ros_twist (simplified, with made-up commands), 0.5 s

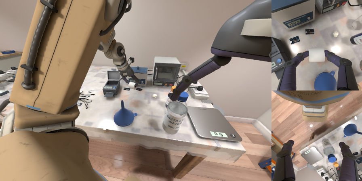R 281 44 297, 0 0 -100, 0 100 0, 126, tips 0 -74 146, 0 74 147. L 435 427 126, 46 3 -89, 23 -97 8, 37, tips 0 27 146, 0 -26 146. Camera 111 65 422, 56 59 -58, 72 -70 0

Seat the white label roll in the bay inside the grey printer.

right_twist: {linear: {x: 0.000, y: 0.000, z: 0.000}, angular: {x: 0.00, y: 0.00, z: 0.00}}
right_gripper: {position: 0.126}
right_thumb: {thumb_x: 0.000, thumb_y: 0.000, thumb_z: 0.000}
right_index: {index_x: 0.000, index_y: 0.000, index_z: 0.000}
left_twist: {linear: {x: -0.050, y: 0.239, z: 0.006}, angular: {x: -0.04, y: 0.24, z: 0.61}}
left_gripper: {position: 0.022}
left_thumb: {thumb_x: 0.000, thumb_y: 0.000, thumb_z: 0.000}
left_index: {index_x: 0.000, index_y: 0.000, index_z: 0.000}
